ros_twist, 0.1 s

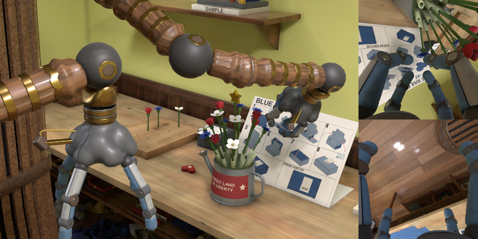R 497 -234 327, 0 0 -100, 0 100 0, 195, tips 0 -110 179, 109 0 179, 0 109 179, -109 0 179. L 594 560 276, -58 41 -70, -61 -79 4, 35, tips 0 28 179, 27 0 179, 0 -27 179, -27 0 179. Camera 1037 -910 816, -46 82 -34, 87 49 2

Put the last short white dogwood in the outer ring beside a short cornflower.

right_twist: {linear: {x: 0.003, y: 0.005, z: 0.000}, angular: {x: 0.00, y: 0.00, z: 0.00}}
right_gripper: {position: 0.195}
right_thumb: {thumb_x: 0.000, thumb_y: 0.000, thumb_z: 0.000}
right_index: {index_x: 0.000, index_y: 0.000, index_z: 0.000}
right_middle: {middle_x: 0.000, middle_y: 0.000, middle_z: 0.000}
right_ring: {ring_x: 0.000, ring_y: 0.000, ring_z: 0.000}
left_twist: {linear: {x: -0.105, y: 0.197, z: 0.084}, angular: {x: 0.03, y: -0.32, z: 0.34}}
left_gripper: {position: 0.040}
left_thumb: {thumb_x: 0.000, thumb_y: 0.017, thumb_z: 0.000}
left_index: {index_x: 0.023, index_y: 0.000, index_z: 0.000}
left_middle: {middle_x: 0.000, middle_y: -0.013, middle_z: -0.001}
left_ring: {ring_x: -0.022, ring_y: 0.000, ring_z: 0.000}
